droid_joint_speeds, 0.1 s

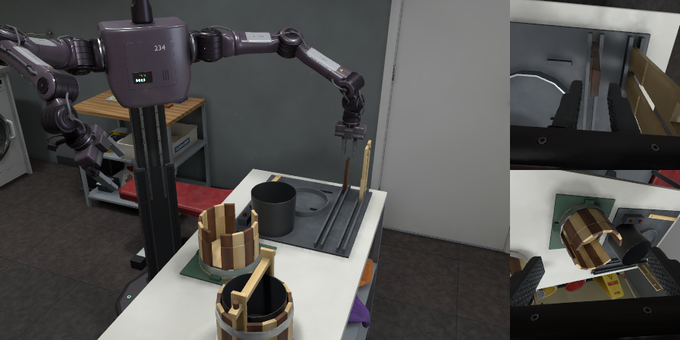R joints 117 41 -127 81 -58 55 72, 537 -185 1216, -19 53 -82, -86 32 40, 110. L joints 89 87 -121 58 -62 17 21, 303 701 1004, 0 -1 -100, 70 72 0, 27. Torso joints 921. Base. Camera 1727 -248 1778, -83 32 -45, 37 93 -1

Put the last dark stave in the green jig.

[-0.01, -0.01, 0.00, -0.02, 0.00, 0.01, 0.00, 0.00, -0.03, -0.03, -0.01, -0.03, 0.03, 0.03, 0.01, 0.76, 0.000, 0.000, 0.000, 0.00]
